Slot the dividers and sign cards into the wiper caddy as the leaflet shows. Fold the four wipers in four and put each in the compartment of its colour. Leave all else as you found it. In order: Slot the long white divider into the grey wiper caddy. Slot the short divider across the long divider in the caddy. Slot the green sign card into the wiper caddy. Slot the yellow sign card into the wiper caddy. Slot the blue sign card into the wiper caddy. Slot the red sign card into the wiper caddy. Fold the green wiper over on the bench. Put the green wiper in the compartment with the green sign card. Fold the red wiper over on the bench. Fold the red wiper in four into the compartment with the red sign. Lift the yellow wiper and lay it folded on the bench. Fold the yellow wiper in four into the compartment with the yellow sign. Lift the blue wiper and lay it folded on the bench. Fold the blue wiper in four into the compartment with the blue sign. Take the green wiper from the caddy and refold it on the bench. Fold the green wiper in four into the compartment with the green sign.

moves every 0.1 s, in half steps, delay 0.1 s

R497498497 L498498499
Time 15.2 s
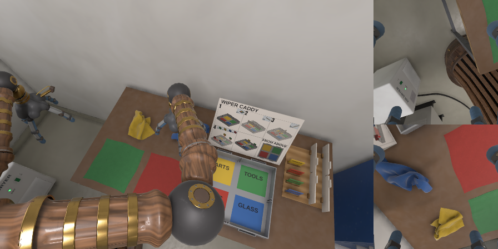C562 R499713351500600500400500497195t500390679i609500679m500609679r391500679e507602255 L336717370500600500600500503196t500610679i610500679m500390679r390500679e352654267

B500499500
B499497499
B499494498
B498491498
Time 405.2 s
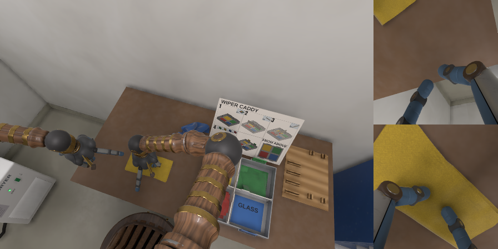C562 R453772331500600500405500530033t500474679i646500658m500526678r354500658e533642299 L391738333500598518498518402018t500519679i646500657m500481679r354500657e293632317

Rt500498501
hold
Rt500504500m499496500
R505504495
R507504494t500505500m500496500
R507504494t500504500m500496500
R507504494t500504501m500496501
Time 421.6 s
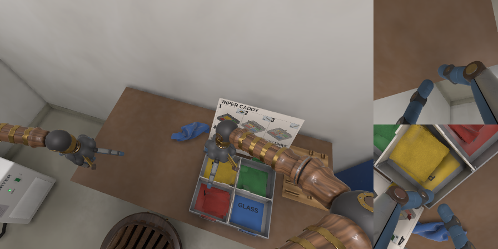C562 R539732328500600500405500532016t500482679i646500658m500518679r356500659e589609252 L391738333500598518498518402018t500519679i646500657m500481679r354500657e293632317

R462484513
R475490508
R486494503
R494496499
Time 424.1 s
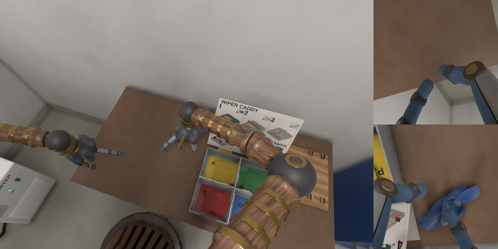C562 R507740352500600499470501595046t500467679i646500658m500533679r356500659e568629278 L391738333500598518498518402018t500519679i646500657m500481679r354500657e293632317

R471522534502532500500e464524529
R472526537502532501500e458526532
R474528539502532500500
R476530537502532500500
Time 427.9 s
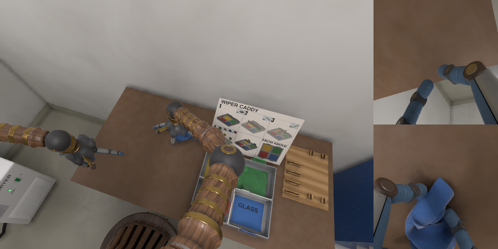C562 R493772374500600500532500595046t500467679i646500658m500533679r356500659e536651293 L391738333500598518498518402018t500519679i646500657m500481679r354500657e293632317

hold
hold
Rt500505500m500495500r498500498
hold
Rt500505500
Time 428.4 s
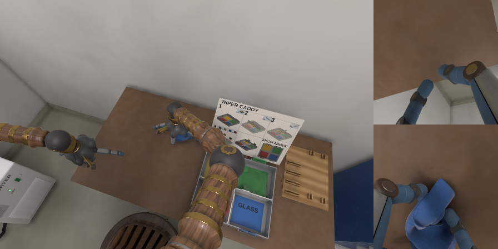C562 R493772374500600500532500595039t500471679i646500658m500530679r357500660e536651293 L391738333500598518499518402018t500519679i646500657m500481679r354500657e293632317

Rt500505500m500495500
Rt500505500m500495500
Rt500505500m500495500
Rt500505500m500495500
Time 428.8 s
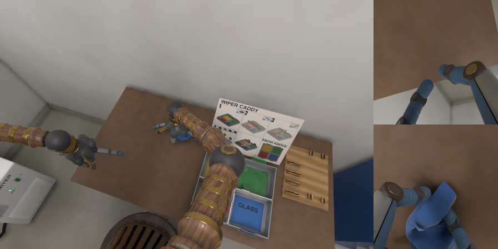C562 R493772374500600500532500595028t500477679i646500658m500524679r357500660e536651293 L391738333500598518499518402018t500519679i646500657m500481679r354500657e293632317

Rt500505500m500495500
Rt500505500m500495500
Rt500505500m500494500
Rt500505500m500494500
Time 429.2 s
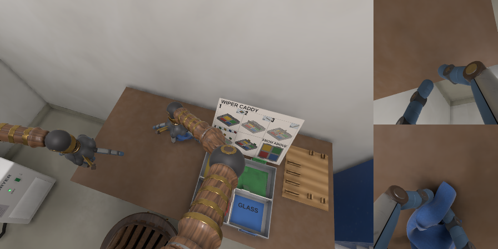C562 R493772374500600500532500595017t500483679i646500658m500519679r357500660e536651293 L391738333500598518498518402018t500519679i646500657m500481679r354500657e293632317

Rt500505500m500494500
Rt500506499m500494499
Rt500506499m500493499
Rt500505500m500493499
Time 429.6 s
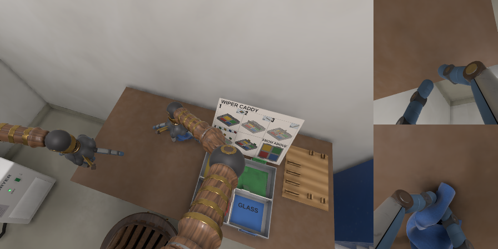C562 R493772374500600500532500595004t500489679i646500658m500513680r357500660e536651293 L391738333500598518498518402018t500519679i646500657m500481679r354500657e293632317

Rt500505500m500494499
Rt500506499m500491500
Rt500508500m500491500
Rt500510495i499500501m500486492r498500498
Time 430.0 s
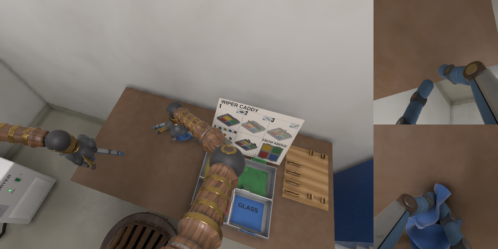C562 R492772374500600500532499595001t500489683i646500658m500510683r357500660e536651293 L391738333500598518499518402018t500519679i646500657m500481679r354500657e293632317

Rt500525485i494500505m500468480r501500501
Rt500536475i492500506m500451464r505500504
Rt500538474i492500506m500448461r507500506
Ri492500506r508500506
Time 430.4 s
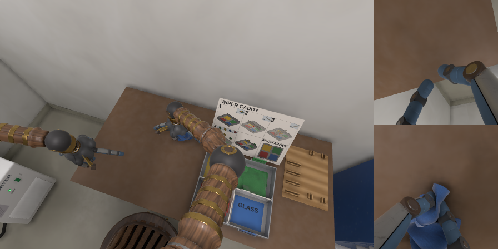C562 R493772374500600500532499595000t500489683i638500664m500509683r362500664e536651293 L391738333500598518498518402018t500519679i646500657m500481679r354500657e293632317

Ri492500505m500449460r508500506
Ri492500505r507500505
Ri492500505r506500504
Ri492500505r503500502
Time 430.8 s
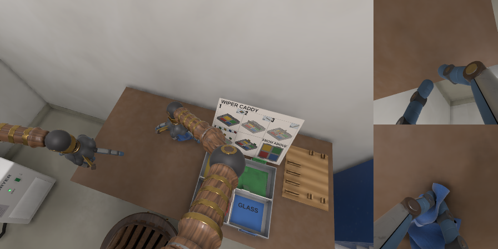C562 R493772374500600500532499595000t500489683i629500670m500508683r370500671e536651293 L391738333500598518499518402018t500519679i646500657m500481679r354500657e293632317

Ri492500505r502500501
Ri491500504r502500501
Ri492500504r502500501
Rr503500502
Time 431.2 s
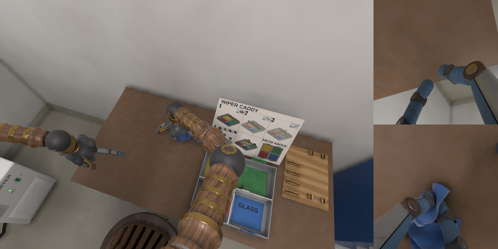C562 R493772374500600500532499595000t500489683i618500675m500508683r373500672e536651293 L391738333500598518499518402018t500519679i646500657m500481679r354500657e293632317

Rr504500502
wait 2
Rr502500501
Rr503500501
hold
Rr503500501
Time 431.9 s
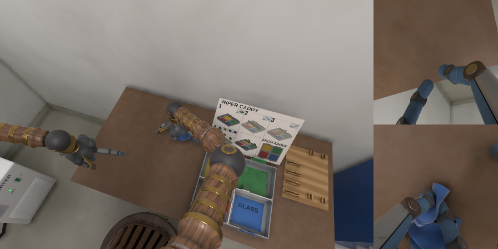C562 R493772374500600500532499595000t500489683i616500677m500508683r382500676e536651293 L391738333500598518499518402018t500519679i646500657m500481679r354500657e293632317

Rr504500501
hold
R501500496r502500501
R499496496
R499490496
R499482494
R499476494
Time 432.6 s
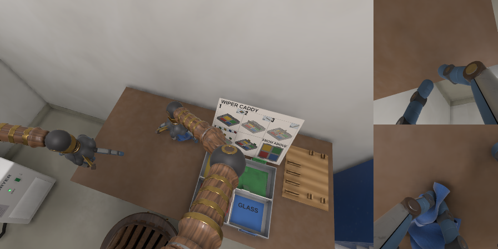C562 R492770374500600500532500595000t500489683i616500677m500508683r384500677e537650292 L391738333500598518498518402018t500519679i646500657m500481679r354500657e293632317

R499474494
R499474494
R499474494
R497474495e503486505
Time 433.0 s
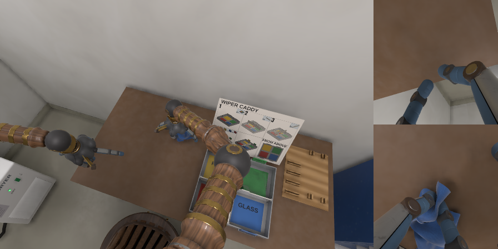C562 R492765373501600501532499595000t500489683i616500677m500508683r384500677e540648292 L391738333500598518499518402018t500519679i646500657m500481679r354500657e293632317

R497474495e504484507
R497474495
R498476492
R499480494
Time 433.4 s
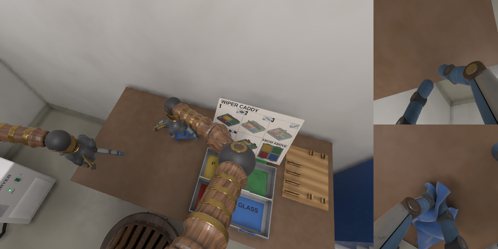C562 R491760372501600501532499595000t500489683i616500677m500508683r384500677e543645292 L391738333500598518498518402018t500519679i646500657m500481679r354500657e293632317

R501486496
R499490496
hold
R501498498
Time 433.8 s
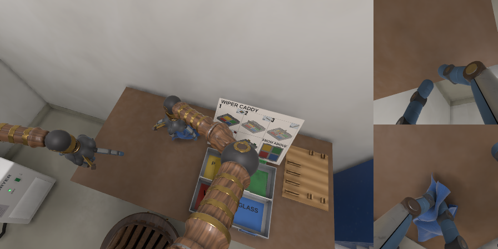C562 R490757372500600500532499595000t500489683i616500677m500508683r384500677e544644292 L391738333500598518498518402018t500519679i646500657m500481679r354500657e293632317

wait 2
R501498498
hold
R501494498 L501498498500500498500t500505500m500495500
R501488496 L504498499499500496500t500508500m500492500
R501478496 L504496501498502492500
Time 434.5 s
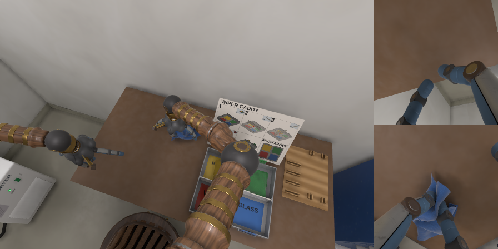C562 R491756372500600500532500595000t500489683i616500677m500508683r384500677e544643292 L391738333501598518499518402023t500521679i646500657m500479679r354500657e292632316

R499464496 L507492503497504486500
R499452494e511474504 L509490504495504479500
R498444492e514470505 L512490506494504475500
R498440492e514468505 L514490507494506473500
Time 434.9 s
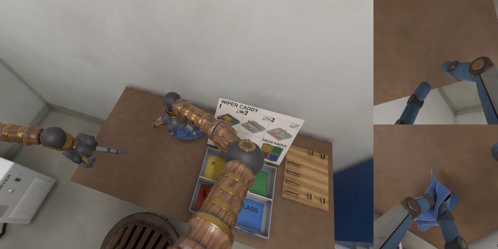C562 R490748371501600501532499595000t500489683i616500677m500508683r384500677e548638292 L393736334514598514498515401034t500526679i646500657m500473679r354500657e286629310

R498440492 L514488509494506473500
R501440494 L514488509491506471500
R500442492 L514490507491506471500
R501440494e509470504 L514490507493506471500
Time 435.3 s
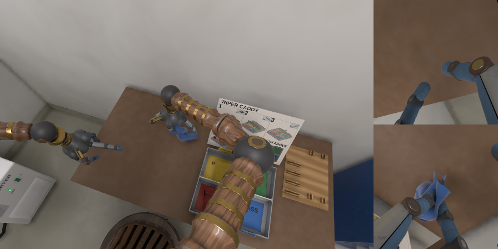C562 R490735370501600501532499595000t500489683i616500677m500508683r384500677e552631292 L397734337534594508496510401034t500527679i646500657m500473679r354500657e280624304

R498440492e509468504 L514488507493506471500
R498438492e509470504 L512490507493506471500e495468505
R497440488e509472502 L514490507493506471500e501470514
R497442486498500500500e509470502 L514490509494504473500e500494502
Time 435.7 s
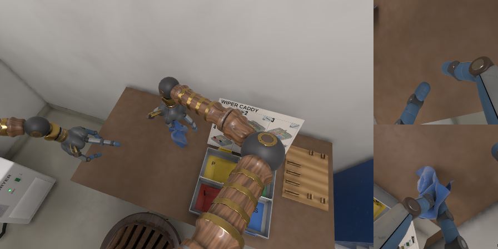C562 R489721369500600501532499595000t500489683i616500677m500508683r384500677e556624291 L400731338554584501493506400034t500527679i646500657m500473679r354500657e279618304

R496444484e508472500 L514490509494504473500e491542469
R495442481e510474500 L516490508493506471500e489580443
R493442477e510474498 L516490507493506471500
R492444475e506474501 L516490507493506471500
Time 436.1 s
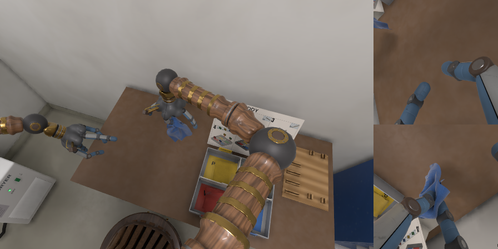C562 R488708366500600501532499595000t500489683i616500677m500508683r384500677e559617290 L404729341570571495490503401034t500527679i646500657m500473679r354500657e276631294

R494446473e508476498 L518490506493506471500
R494448473e509476496 L518490508494506473500
R491448471e509474496 L518490508494506473500
R491448469e509474496 L518492508494506473500
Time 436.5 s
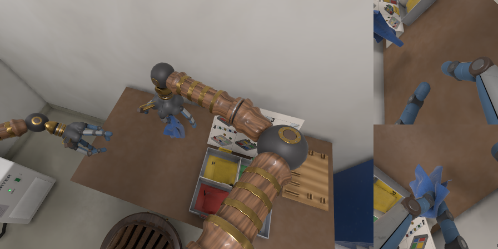C562 R486697360500600501532499595000t500489683i616500677m500508683r384500677e562611289 L408726343583554488486500401034t500527679i646500657m500473679r354500657e280650283

R491448469e507478496 L516492508494506473500
R491448469e504476499 L516490508494506473500
R489446470e507474496 L516492507494506473500
R491448469e505476497 L518492508494504473500
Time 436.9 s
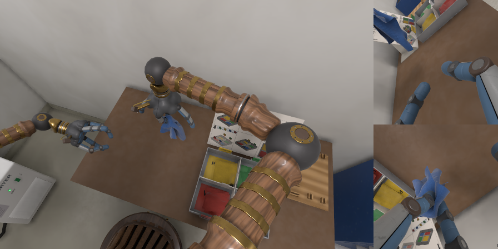C562 R484685354500600501532499595000t500489683i616500677m500508683r384500677e565605287 L411724346592534482481499402034t500527679i646500657m500473679r354500657e288664280

R491448469e505474497 L518490508494504473500
R493448471499500502500e505474497 L518492506494506473500e528528506
R491448469e503476497 L518492508494506473500e551550515
R491448469e501474498 L519492510494506473500e562554510
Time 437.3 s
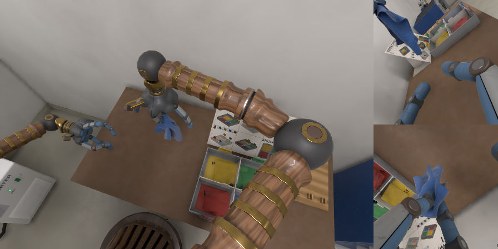C562 R481673348500600501532500595000t500489683i616500677m500508683r384500677e567599286 L415721348596513477477498403034t500527679i646500657m500473679r354500657e298674281

R491448469 L518492506492506473500
R491448469 L518490506494506473500
R491448469 L520492508494506473500e573550512
R491452471 L518492506494506475500e577552505
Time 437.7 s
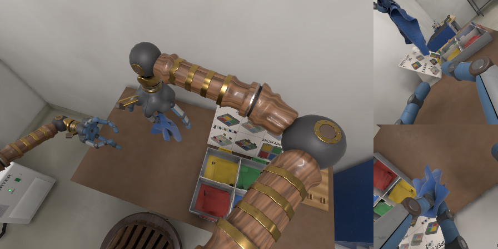C562 R479662341499600501532500595000t500489683i616500677m500508683r384500677e567593285 L418719350596491472472499404034t500527679i646500657m500473679r354500657e311684283

R494456473 L517492504495504479500e571542504
R495464479 L513494503496502482500e553526508
R496478484 L508496500497502488500e533514511
R498488490 L504496499
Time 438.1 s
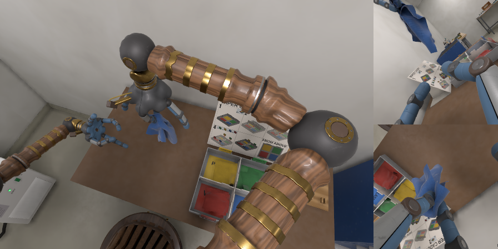C562 R477653337499600500532500595000t500489683i616500677m500508683r384500677e568589284 L421717352592475470469500405034t500527679i646500657m500473679r354500657e322691284

hold
L501498498500500500500
hold
hold
